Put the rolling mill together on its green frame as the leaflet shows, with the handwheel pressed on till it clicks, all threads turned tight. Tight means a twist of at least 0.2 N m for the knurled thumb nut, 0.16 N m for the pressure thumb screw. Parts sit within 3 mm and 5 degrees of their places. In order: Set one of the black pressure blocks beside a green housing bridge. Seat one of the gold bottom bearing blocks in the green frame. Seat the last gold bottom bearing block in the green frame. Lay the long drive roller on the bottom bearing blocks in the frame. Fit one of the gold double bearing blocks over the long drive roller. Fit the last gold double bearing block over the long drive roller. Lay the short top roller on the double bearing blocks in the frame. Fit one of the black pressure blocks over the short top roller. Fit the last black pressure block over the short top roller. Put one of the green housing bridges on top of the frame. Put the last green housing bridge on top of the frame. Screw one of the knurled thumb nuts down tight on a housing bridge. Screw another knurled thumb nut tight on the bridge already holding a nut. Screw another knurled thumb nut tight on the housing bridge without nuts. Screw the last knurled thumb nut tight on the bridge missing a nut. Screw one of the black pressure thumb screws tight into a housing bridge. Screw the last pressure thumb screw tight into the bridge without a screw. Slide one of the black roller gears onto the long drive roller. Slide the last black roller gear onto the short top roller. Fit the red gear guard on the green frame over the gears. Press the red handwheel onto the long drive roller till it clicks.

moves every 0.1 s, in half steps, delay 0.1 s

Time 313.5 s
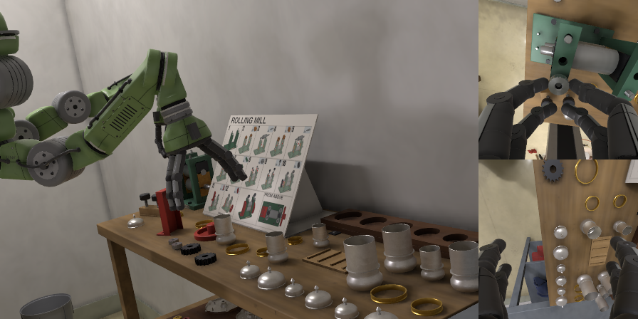C510 R475564550520598495585485551126t518426647i518574647m482574647r482426647e397539570 L437567727492599493564500423023t518520646i518481647m482492647r482512646e375517693

Lr500495500
Lr500494500
Lt500489496i500517493m500517491r500483491
Lt500476489i500535481m500534477r500467478
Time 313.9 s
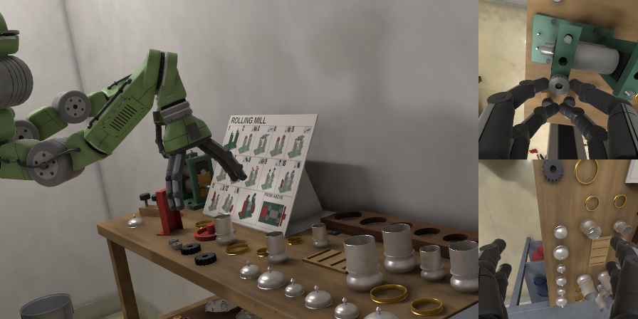C510 R475564550520598495585485551126t518426647i518574647m482574647r482426647e397539570 L437567727492599493564500423022t518520646i518482647m482494647r482508648e375516693

L497500498501502498500t500466480i500547466m500546459r500456461
L496498499501520498500m500545461r500457463
L493498503500544500500i500546468
Re496488499 L493496507500572500500t500468482
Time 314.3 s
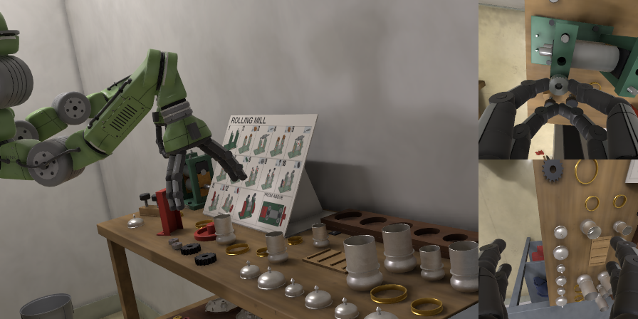C510 R475564550520598494585486551126t518426647i518574647m482574647r482426647e397539570 L436567727491599495555500417016t518516645i518484646m482497646r482506646e375517693

L492496512500596500500
L495498514500608500500e507518500
L498498513500610500500e504510498
L501496513500610500500e501506498
